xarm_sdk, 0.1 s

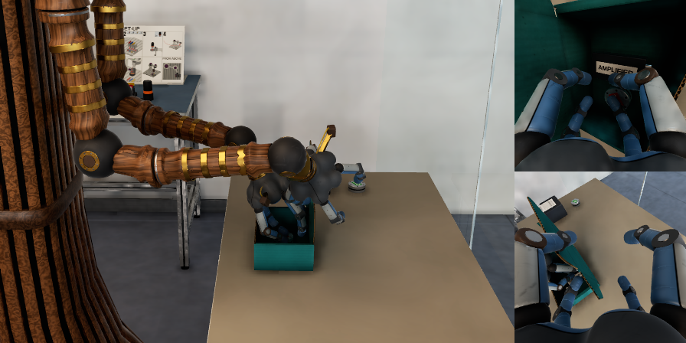R 654 -112 1031, 39 73 -56, 27 -68 -68, 115, tips 0 -67 178, 68 0 179, 0 67 178, -67 0 178. L 565 19 854, 48 -5 -88, -63 -71 -31, 49, tips 0 34 179, 34 0 179, 0 -35 179, -33 0 178. Base. Camera 518 -1684 1702, -2 93 -37, 100 3 0
right.set_servo_cartesian([654.3, -112.0, 1031.4, -129.5, -27.8, -7.5])
right.set_gripper_position(499)
right.move_thumb(0.0, -67.2, 178.5)
right.move_index(67.6, -0.1, 178.6)
right.move_middle(0.3, 67.3, 178.4)
right.move_ring(-67.3, -0.1, 178.4)
left.set_servo_cartesian([565.2, 18.5, 853.5, -160.5, -21.8, -49.1])
left.set_gripper_position(213)
left.move_thumb(0.0, 33.7, 178.6)
left.move_index(34.4, -0.1, 179.0)
left.move_middle(0.0, -34.8, 178.9)
left.move_ring(-32.9, 0.2, 178.4)
base.move(0.0, 0.0, 0.0)

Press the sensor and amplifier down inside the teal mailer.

right.set_servo_cartesian([655.3, -95.2, 1037.4, -133.7, -34.5, 3.1])
right.set_gripper_position(501)
right.move_thumb(0.0, -67.3, 178.5)
right.move_index(67.8, -0.1, 178.7)
right.move_middle(0.3, 67.6, 178.5)
right.move_ring(-67.5, -0.1, 178.4)
left.set_servo_cartesian([564.1, 19.1, 847.6, -160.3, -21.6, -49.1])
left.set_gripper_position(244)
left.move_thumb(0.0, 41.4, 181.5)
left.move_index(34.6, -0.1, 179.1)
left.move_middle(0.0, -34.7, 178.9)
left.move_ring(-42.8, 3.0, 181.4)
